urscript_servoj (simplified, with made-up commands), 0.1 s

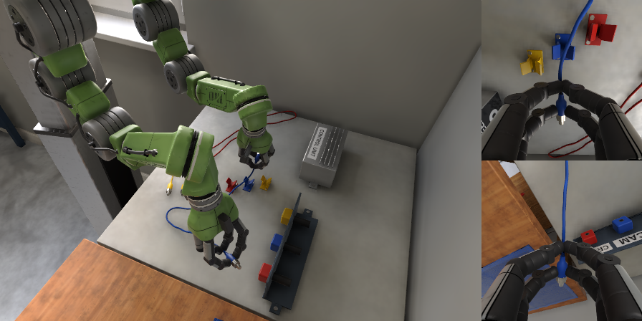R joints 33 -26 72 76 131 134 46, 434 -425 161, 23 -14 -96, 62 79 3, 0, tips 19 -4 146, 18 8 147, -18 11 145, -18 -12 145. L joints -41 20 14 75 103 154 138, 457 -71 66, 5 20 -98, -97 24 0, 0, tips 19 4 147, 18 -6 145, -18 -12 146, -18 11 145. Torso joints 783. Base. Camera 504 -730 773, -10 67 -73, 99 15 1
right: servoj([0.5743, -0.4616, 1.2542, 1.3279, 2.2840, 2.3327, 0.8058])
right: rq_move(255)
right: set_thumb([0.019, -0.004, 0.146])
right: set_index([0.018, 0.008, 0.147])
right: set_middle([-0.018, 0.011, 0.145])
right: set_ring([-0.018, -0.012, 0.145])
left: servoj([-0.7197, 0.3521, 0.2506, 1.3160, 1.7987, 2.6849, 2.4035])
left: rq_move(255)
left: set_thumb([0.019, 0.004, 0.147])
left: set_index([0.018, -0.006, 0.145])
left: set_middle([-0.018, -0.012, 0.146])
left: set_ring([-0.018, 0.011, 0.145])
set_torso([0.783])
set_base([0.000, 0.000, 0.0000])

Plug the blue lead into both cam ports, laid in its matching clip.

right: servoj([0.5761, -0.4499, 1.1670, 1.3558, 2.3404, 2.2473, 0.8605])
right: set_thumb([0.019, 0.034, 0.116])
right: set_index([0.018, -0.043, 0.100])
right: set_middle([-0.018, -0.037, 0.105])
right: set_ring([-0.018, 0.036, 0.105])
left: servoj([-0.7008, 0.3404, 0.1853, 1.3556, 1.8862, 2.5823, 2.4780])
left: set_thumb([0.018, -0.033, 0.116])
left: set_index([0.018, 0.042, 0.100])
left: set_middle([-0.018, 0.038, 0.103])
left: set_ring([-0.018, -0.037, 0.105])
